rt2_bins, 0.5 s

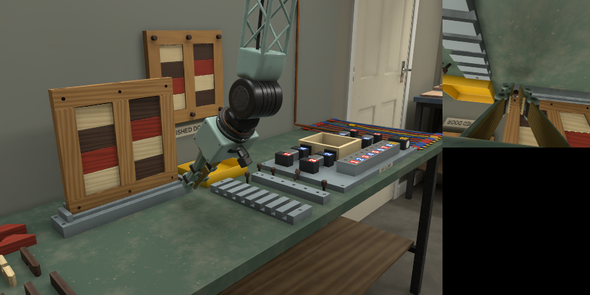R 831 226 47, 68 0 -73, 2 100 2, 14. Base. Camera 87 803 412, 71 -65 -28, -69 -73 -3

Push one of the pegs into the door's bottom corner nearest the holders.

0 143 128 124 126 124 131 243 128 128 128
